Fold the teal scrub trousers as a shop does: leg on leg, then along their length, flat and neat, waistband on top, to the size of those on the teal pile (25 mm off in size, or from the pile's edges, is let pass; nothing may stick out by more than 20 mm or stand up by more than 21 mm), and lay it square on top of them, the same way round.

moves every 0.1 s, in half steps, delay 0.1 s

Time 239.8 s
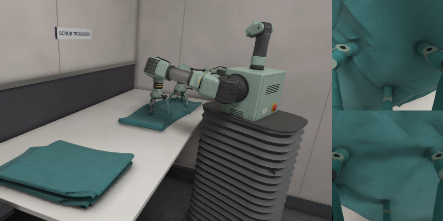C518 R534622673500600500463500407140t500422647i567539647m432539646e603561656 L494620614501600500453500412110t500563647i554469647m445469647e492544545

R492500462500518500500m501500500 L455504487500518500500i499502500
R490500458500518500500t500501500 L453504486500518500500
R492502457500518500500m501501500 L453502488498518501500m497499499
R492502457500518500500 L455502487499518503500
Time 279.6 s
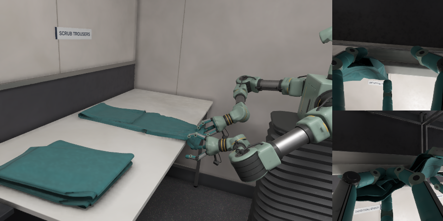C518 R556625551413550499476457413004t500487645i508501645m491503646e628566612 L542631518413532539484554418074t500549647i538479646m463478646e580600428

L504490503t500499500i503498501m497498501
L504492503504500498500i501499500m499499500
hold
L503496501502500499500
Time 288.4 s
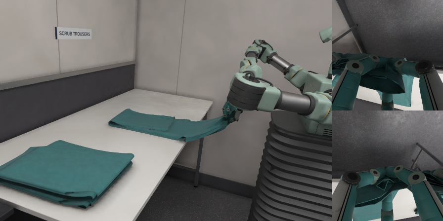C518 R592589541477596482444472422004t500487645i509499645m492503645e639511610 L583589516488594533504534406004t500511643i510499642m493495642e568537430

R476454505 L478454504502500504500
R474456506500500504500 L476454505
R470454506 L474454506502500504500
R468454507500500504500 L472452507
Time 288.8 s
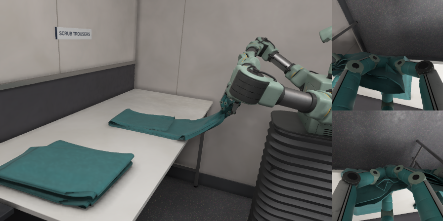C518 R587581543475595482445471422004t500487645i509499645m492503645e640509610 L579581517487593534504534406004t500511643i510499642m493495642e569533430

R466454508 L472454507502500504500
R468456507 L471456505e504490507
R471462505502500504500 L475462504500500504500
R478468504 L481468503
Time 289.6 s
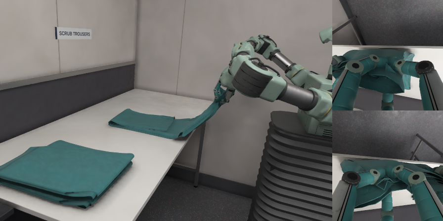C518 R578571545473595483446470421004t500487645i509499645m492503645e640506607 L571571519484593534503535406004t500511643i510499642m493495642e570529431

hold
R502498499
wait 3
B504500500
B511501500
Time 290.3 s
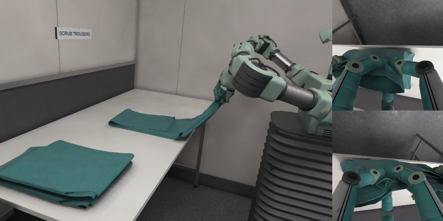C518 R578571545472595483446470421004t500487645i509499645m492503645e640506608 L571571519484593534503535406004t500511643i510499642m493495642e570529431

B520502500
B528503500
B536504500
B543505500
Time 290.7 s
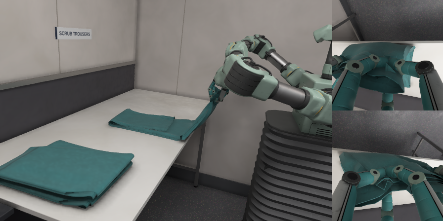C518 R568571547473595483446470422004t500487645i509499645m492503645e629507610 L561571521484593534503535406004t500511643i510499642m493495642e559529433

B548506500
B552506500
B555506500
B558506501
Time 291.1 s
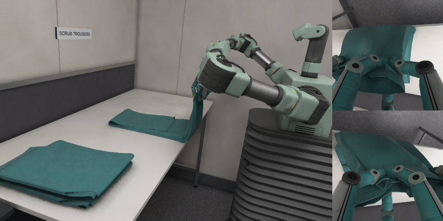C518 R548571552473595483446470421004t500487645i509499645m492503645e610506614 L541571526484593534503535406004t500511643i510499642m493495642e539529438

B558506501
B557506500
B554506500
B551506500
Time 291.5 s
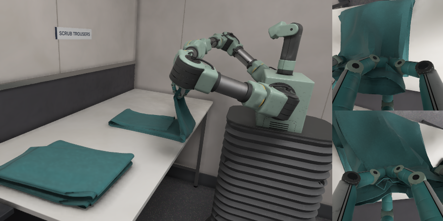C518 R525571557473595483446470421004t500487645i509499645m492503645e587506620 L518571531484593534503535406004t500511643i510499642m493495642e517529443

B546505500
B540504500
B533503500
B525503500
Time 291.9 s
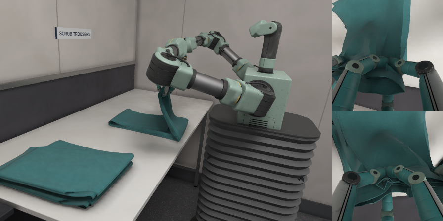C518 R509571560473595483446470421004t500487645i509499645m492503645e571506623 L502571535484593534503535406004t500511643i510499642m493495642e501529446

B517502500
hold
hold
hold
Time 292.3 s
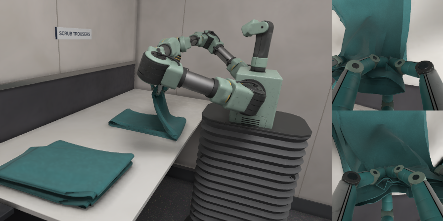C518 R505571561473595483446470421004t500487645i509499645m492503645e567506624 L498571535484593534503535406004t500511643i510499642m493495642e497528447

hold
hold
hold
hold
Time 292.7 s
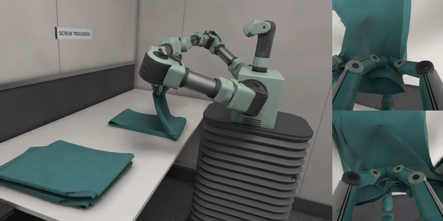C518 R505571561473595483446470421004t500487645i509499645m492503645e567506624 L498571535484593534503535406004t500511643i510499642m493495642e497529447

L504496498
hold
hold
hold
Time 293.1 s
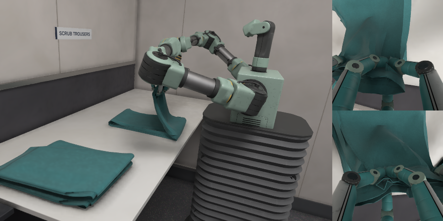C518 R505571561473595483446470421004t500487645i509499645m492503645e567506624 L498571535484593534503535406004t500511643i510499642m493495642e497529447

hold
R494494501 L496494500
R487488502 L489488501
R478482504 L482482504
R474480506 L478478504
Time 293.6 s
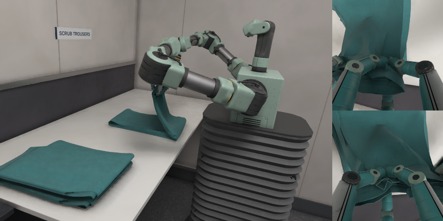C518 R503570562473595483446470421004t500487645i509499645m492503645e566506624 L496570536484593534503535406004t500511643i510499642m493495642e497528447

R470478506499500498500 L474478506499500498500
R468478507 L471476505
R468476507 L472478507
R470478506 L474478506
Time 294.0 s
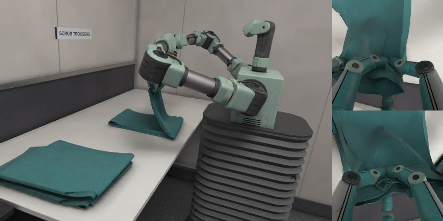C518 R497566563474595482446470422004t500487645i509499645m492503645e564507622 L491566537485593533504534406004t500511643i510499642m493495642e497527449

R473480504 L478480504502500499500
R478484504 L481482503
L489488501
R496494502
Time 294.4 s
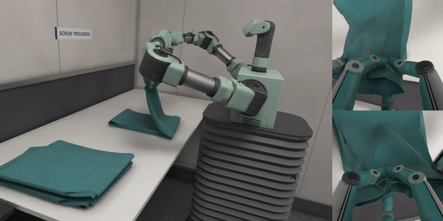C518 R493564564474595482445470422004t500487645i509499645m492503645e562507620 L487564538486593534504535406004t500511643i510499642m493495642e497527450

hold
R502496499
hold
L502496499
hold
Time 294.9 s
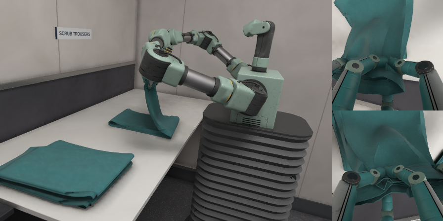C518 R492564564474595482446470422004t500487645i509499645m492503645e562507620 L487564538486593534504535406004t500511643i510499642m493495642e497527450

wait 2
R494506501501500497500 L494506501
R484514504 L484514504
R472526507 L474526506499500498500
R464532509 L466532508
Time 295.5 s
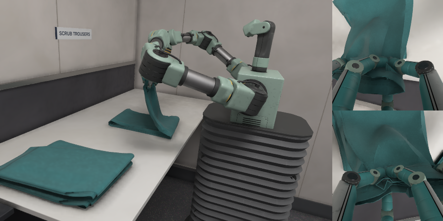C518 R490566565475595483445471422004t500487645i509499645m492503645e560508619 L485566538486593534504535406004t500511643i510499642m493495642e496529450

R461538511 L462538508
R456540511 L458540510
R455544509500500500500 L456544511
R453546510 L456544511500500500500
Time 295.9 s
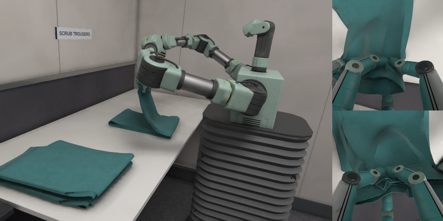C518 R483572566475595483445471422004t500487645i509499645m492503645e554515618 L478572540486593534504534406004t500511643i510499642m493495642e494535453

R456546511499500498500 L455546509
R456546511 L457544508499500498500
R460544509 L460544509
R462544508 L462544510
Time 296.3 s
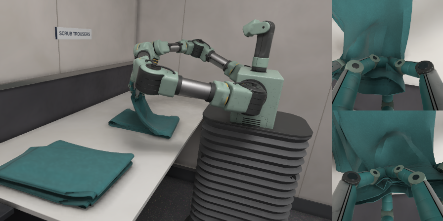C518 R475581568476595482445471422004t500487645i509499645m492503645e549522615 L470581541487594533504534406004t500511643i510499642m493495642e493542456

R462544508500500500500 L464546509
R462546510e468544476 L464546509500500500500
R464548509e470542475 L463546507
R466548508500500500500 L466548508
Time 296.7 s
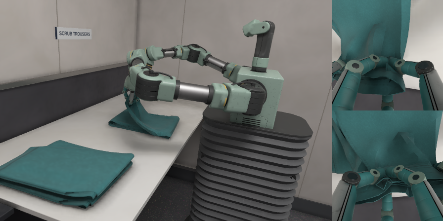C518 R468589570477596482445472422004t500487645i509499645m492503645e544529612 L463589543488594533504534406004t500511643i510499642m493495642e492548459

R468546507 L468546507500500500500
R470544506 L471544505
R472540507500500500500 L473540504499500498500
R476538505499500498500 L476538505
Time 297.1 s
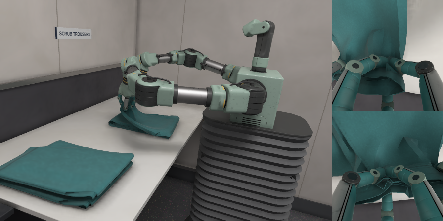C518 R462598571477596482445472422004t500487645i509499645m492503645e540536608 L457598544489594533504533406004t500511643i510499642m493495642e492554462

R479538506 L477536507
R480536505 L479534506
R482530504 L482530504502500499500
R487524504500500500500 L486524503
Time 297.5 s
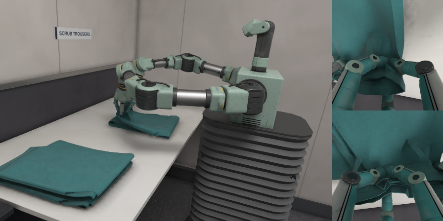C518 R457605572478596481444472422004t500487645i509499645m492503645e537542605 L453605546490594532505533406004t500511643i510499642m493495642e492558465

R494514501 L492512502
R500506500 L498504501500500500500
hold
hold
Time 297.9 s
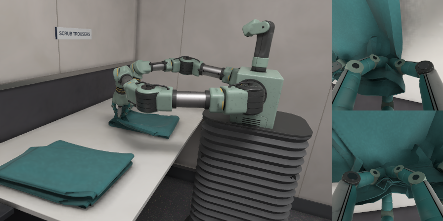C518 R455608572479596481444472422004t500487645i509499645m492503645e536544603 L451608546490594533505533406004t500511643i510499642m493495642e492559466

hold
hold
R499498503 L498498501
R495500503 L495500503
R489502505 L491502504
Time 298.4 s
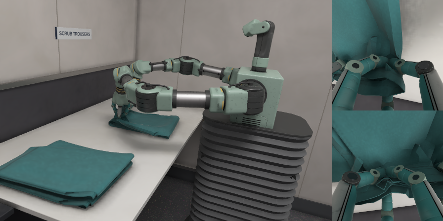C518 R455608573478596481444472422004t500487645i509499645m492503645e536544603 L450608546490594533505533406004t500511643i510499642m493495642e492559466

R487504504501500502500 L487504506501500502500
R485506505 L487506504
R487508504 L485506505500500504500
R487510504 L487510504
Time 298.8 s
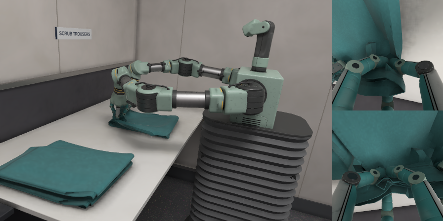C518 R452609574478596481444472422004t500487645i509499645m492503645e534547599 L448609547490594533505534406004t500511643i510499642m493495642e493560469

R487512504501500502500 L487512504
R489514505 L488516504
R491516504 L490514503
L495508503
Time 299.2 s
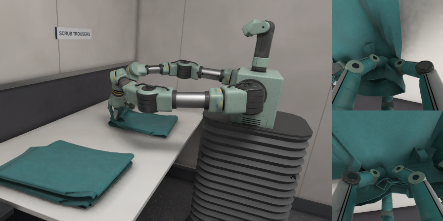C518 R449612575477596481445472422004t500487645i509499645m492503645e533550595 L445612548489594533504533406004t500511643i510499642m493495642e493562471

L498502501
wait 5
Rt500526482i464485468m536481467
Rt500523485i468487473m533483472
R504496500t500521487i469488476m531484475 Lt500477485i469513474m529517475
Rt500517491i476492484m524488483 Lt500478486i470513476m528516477
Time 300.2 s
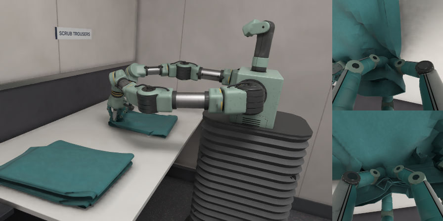C518 R448613575477596482445472422004t500487645i509499645m492503646e532550594 L444613548489594533504533406004t500511643i510499642m493495642e493562472

R504496500t500505498i492501496m507497495 L502494499t500479486i471512477m527516477
R504496500t500497501i504508501m495504500 Lt500485491i478508485m520512485
Rt500496501i506509501m494505500 Lt500496499i492500497m506504498
Rt500495502i507509502m494505501 Lt500505503i504493503m494497504
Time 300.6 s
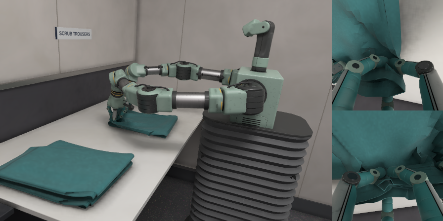C518 R448612575477596482445472422011t500485646i511505646m487507646e532550594 L444612548489594533504533406005t500512644i510498643m492495643e493562472

Rt500494501i508508501m494505500 Lt500509503i508491503m489494504
Ri504503500m496503500 L503496501t500510502i509490503m489494503
R504494500t500498500m498501500 Lt500507501i507494502
Ri500499500 L503494501t500501500i502498501m498499500
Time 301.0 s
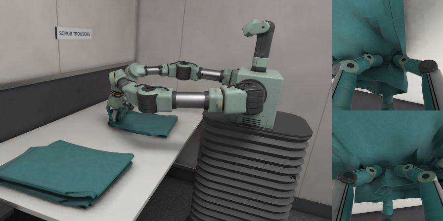C518 R448612575477596482445472422025t500480647i518511646m482511646e532550594 L444612548489594533504533406027t500522647i518489647m481489647e493562472

Rt500497500i502501500m498501500 Lt500502500i503499500m498499500
hold
Rt500496500i504502500m497501500 L502496499t500504500i504499500m497498500
R505494502t500496500i504502500m497502500 L502494499t500504500i504498500m497498500
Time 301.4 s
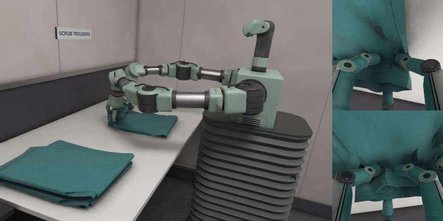C518 R448612575477596482445472422030t500477647i520512646m480512646e532550593 L444612548489594533504533406032t500524647i521488647m479488647e493562472

Rt500496500i504502500m497502500
R504492500t500495500i504502500m496502500 L502492499t500504500i504497500m496497500
R504492500m496502500 L502492499i503498500
R503488501t500496500i504502500m496502500 L499488498t500504500i504498500m496498500
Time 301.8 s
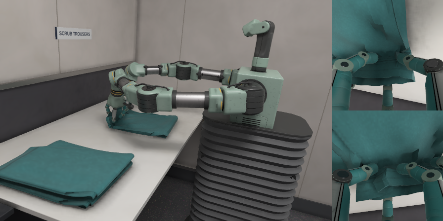C518 R447611575477596482445472422041t500471647i524514646m475514647e532550593 L444611548489594533504533406043t500529647i525485647m475485647e493562472

R502486504t500497500m496502500 L497486499t500503500m497498500
R499480503t500497500i503502500 L496480500t500503500i503498500m497498500
R497476504t500497500i503502500m497502500 L496474500t500503500i503498500m497498500
R497470504t500497500i503502500 L493468499t500503500
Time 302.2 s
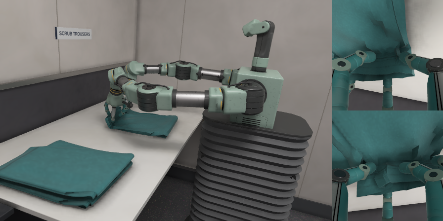C518 R446609576477596481445472422048t500468647i527516646m472516647e531550590 L443609548489594533504533406050t500532647i528484647m471483647e493560473

R498466505t500497500i504502500m497502500 L492464497t500503500i503498500m497499500
R504464504t500497500 L494464496i502499500
R508464503m497501500e490494449 L497462495t500502500i502499500m498499500
R514462506t500498500e497486486 L501460493t500502500
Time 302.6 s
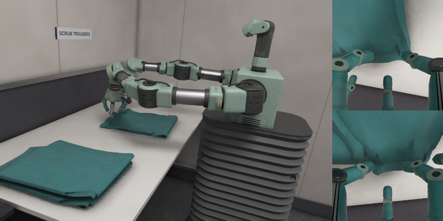C518 R445603577477596481445472422055t500464647i531518646m469518647e529548582 L441603548489594533504534406055t500535647i531482647m469482647e493557474

R516460505i501501500m498501500 L506456490500500500500t500502500i501499500
R524454508t500499500i501501500 L513454485
R531450509t500498500i502501500m499501500 L519450484t500502500i502499500m499499500
R536448509t500499500 L522448482t500501500
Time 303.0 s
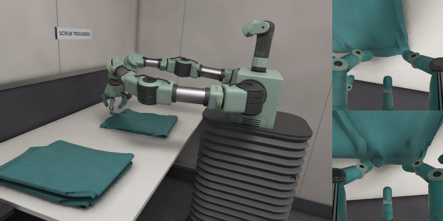C518 R447596578477596482445472422059t500463647i532519646m467519647e531543590 L442596545489594533504534406058t500538647i532481647m468482647e492553471

R536450509t500498500m499501500 L523450484t500501500m498499500
R530458507 L521456483t500501500
R525464505 L518466487
R517478503 L511478490
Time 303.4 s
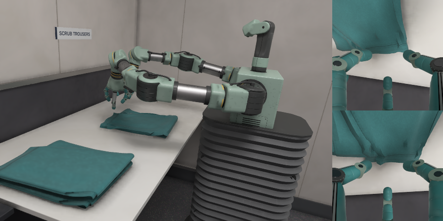C518 R451589580477596482445472422061t500461647i533519646m467519647e535537599 L445588543488594533504534406061t500539647i533481647m467481647e492549467

hold
hold
hold
B499499500
B493495500
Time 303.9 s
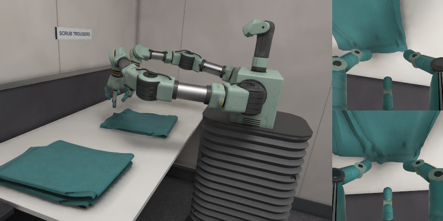C518 R452588580477596482445472422061t500461647i533519646m467519647e536536600 L446587542489594533504534406062t500539647i533481647m466481647e492548467

B481487500
B467478500
B457471500
B452467500
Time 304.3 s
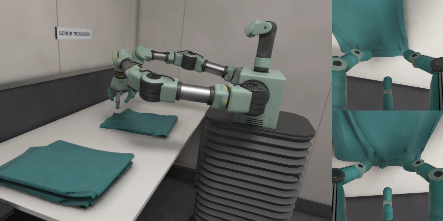C518 R461589582478596482445472422061t500461647i533519646m467519647e550536605 L455588545489594533505534406062t500539647i533481647m466481647e505548469

B452468500
R503502496 B458472500
B470480500
R493504495 B484489500
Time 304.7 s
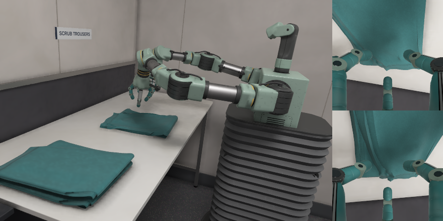C518 R485587589477595481445471422061t500461647i533519646m467519647e569537609 L478586551488594533504533406062t500539647i533481647m466481647e525548476

hold
hold
hold
hold
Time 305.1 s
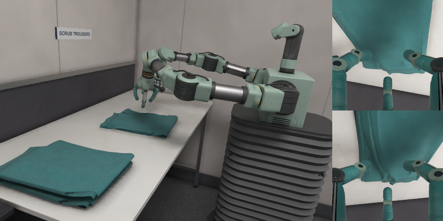C518 R485589589478596481445472422061t500461647i533519646m467519647e570537608 L479588551489594533505533406062t500539647i533481647m466481647e526548476

hold
hold
hold
hold
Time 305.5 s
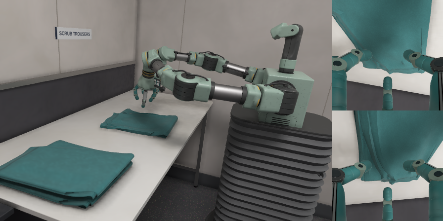C518 R486587589477596482445472422061t500461647i533519646m467519647e570536609 L480587551489594533504534406062t500539647i533481647m466481647e526548476

hold
hold
hold
R513496504503502505500t500499500i502501500m499501500 L506500504497498499500t500501500i501499500m499499500
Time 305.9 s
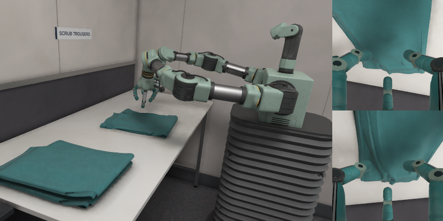C518 R486588589477596482445472422061t500461647i533519646m467519647e570536609 L480587551489594533504534406062t500539647i533481647m466481647e526548476

R523498506505502511500t500497500i503502500m497502500 L509506509494496496500t500503500i503498500m497498500
R535500512507504514500 L512512514491494496500t500505500i505497500m495497500
R542500512507504514500t500497500i503502500m497502500 L513512518489492496500t500503500i503498500m497498500
R547498517507504514500m498501500 L514514520489492496500t500505500i505497500m495497500
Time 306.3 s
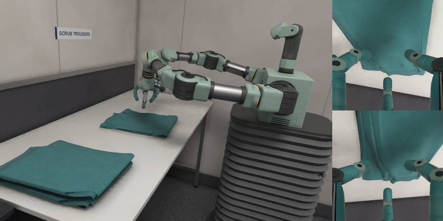C518 R489588590471595485445471422067t500458647i536521646m464521647e576534619 L481589553490595529507530405069t500542647i536479647m463479647e527547479

R550498515507504514500t500497500i503501500m497501500 L515516521489492496500i503498500m497498500
R552498519507504514500i502501500m498501500 L516520523491494496500t500506500i505497500m495497500
R556500519507504514500t500497500i503502500m497501500 L517522525491494496500t500503500
R559500520507504514500i502501500m498501500 L518524527491494496500t500506500i505497500m495497500
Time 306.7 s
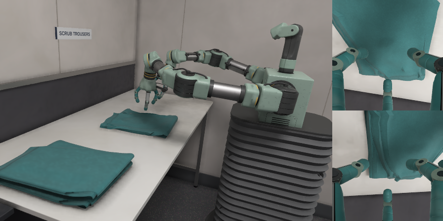C518 R497588593463592490446470422072t500456647i538522646m462522647e584531631 L483592557491597523512524404079t500548647i541476647m459476647e527547486

R562500521507502514500t500497500i503502500m497502500 L518524527491492496500t500503500
R563500522507502514500i502501500 L520524526491492496500t500506500i505497500m495497500
R563500522507502514500t500497500i503502500m497502500e552490546 L519526524491492496500
R564502521507504514500i502501500m498501500 L520528526489494496500t500506500i505497500m495497500
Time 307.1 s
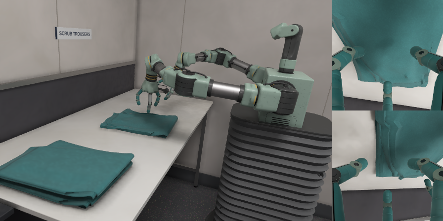C518 R507589597454589495447468421078t500453647i541524646m459524647e594529640 L486597561493598517517518403090t500553647i546473647m454474647e529548493

R564502521507504514500t500497500i503501500m498501500 L518526527491494496500
R564500521507504514500t500498500i502501500 L517526525491494496500t500505500i505498500m495497500
R563500522507504514500t500497500i503502500m497502500 L517526521491492496500t500504500i504498500
R559500520507504514500i502501500m498501500 L516526519489492496500t500505500i505498500m496497500
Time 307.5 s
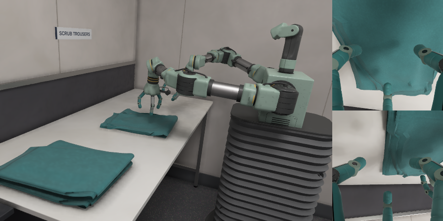C518 R518589602446584500448467421083t500450647i543525646m457525647e604528647 L488602566496599511521512403101t500559647i550471647m449471647e531550502

R556500519507504514500t500497500i502502500m497502500 L515526517489492496500
R553500516507504514500m498501500 L512524514491494496500t500505500i504497500m496498500
R551500517507504514500t500497500i503502500m497502500 L512524510491494496500t500503500i503498500m497499500
R547500514507504514500t500498500i502501500m498501500 L510522506491494496500t500505499i505497499m495498499
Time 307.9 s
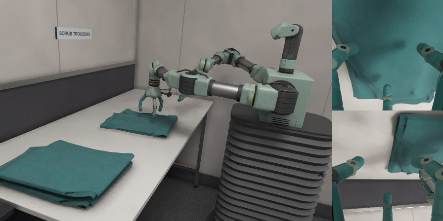C518 R527589605439579505449466421089t500447647i545526646m455526647e612530653 L490607569498600505526505404111t500564647i555468647m445468647e534552510

R542500512507504514500t500497500i503501500m497502500 L508522503492494497500m496498499
R537500511507504514500m498501500 L507520501495494498500t500503500
R530500507507504514500t500499500 L505520497i501499500
R520498504 L506520495
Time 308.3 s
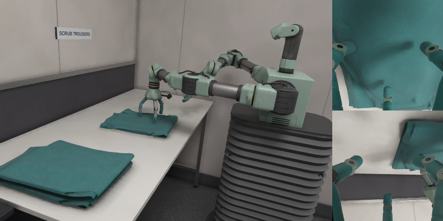C518 R535590609432572510451464421095t500444647i548528646m452528647e617532656 L491612571500600500530500404120t500568647i559466646m441466647e537554516

R511498499504502504500 L504520494
L504520494
L504520496
L507518496
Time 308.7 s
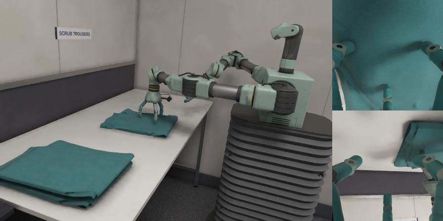C518 R536590609430571512451465420095t500444647i548528646m452528647e618533657 L491616570500600500530500405121t500569647i559466646m441466647e537556516

L506516495
L504512496
L504510496
L504506496
